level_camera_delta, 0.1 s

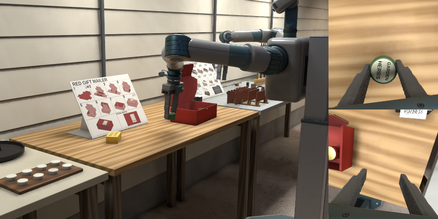R 361 322 2489, -10 98 -14, 55 17 82, 72. L 32 442 1955, -9 99 6, 56 0 83, 54. Base. Camera 534, 0 21 98, 100 0 0

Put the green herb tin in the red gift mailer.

R500500500500500500500 L543483557500500500493 B500500500
